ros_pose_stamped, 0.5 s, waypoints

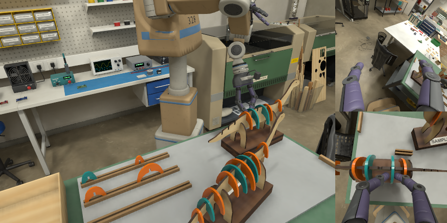R 389 -282 177, 30 -32 -90, -67 -74 3, 9, tips 0 -12 146, 0 14 146. L 425 294 437, 78 -35 -52, -12 -90 43, 126, tips 0 75 146, 0 -74 147. Base. Camera 381 -1117 619, -33 81 -49, 94 35 -6
right_pose: {position: {x: 0.3893, y: -0.2817, z: 0.1767}, orientation: {x: 0.909, y: -0.349, z: 0.204, w: 0.097}}
right_gripper: {position: 0.0091}
right_thumb: {thumb_x: 0.0000, thumb_y: -0.0119, thumb_z: 0.1457}
right_index: {index_x: 0.0000, index_y: 0.0138, index_z: 0.1462}
left_pose: {position: {x: 0.4247, y: 0.2940, z: 0.4374}, orientation: {x: 0.871, y: 0.043, z: 0.436, w: 0.224}}
left_gripper: {position: 0.1261}
left_thumb: {thumb_x: 0.0000, thumb_y: 0.0746, thumb_z: 0.1460}
left_index: {index_x: 0.0000, index_y: -0.0741, index_z: 0.1465}
base: {forward: 0.0000, left: 0.0000, turn_left: 0.000}

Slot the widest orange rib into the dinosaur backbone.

right_pose: {position: {x: 0.3497, y: -0.3010, z: 0.2033}, orientation: {x: 0.895, y: -0.386, z: 0.197, w: 0.103}}
right_gripper: {position: 0.0120}
right_thumb: {thumb_x: 0.0000, thumb_y: -0.0139, thumb_z: 0.1457}
right_index: {index_x: 0.0000, index_y: 0.0142, index_z: 0.1463}
left_pose: {position: {x: 0.4246, y: 0.2944, z: 0.4373}, orientation: {x: 0.871, y: 0.043, z: 0.436, w: 0.224}}
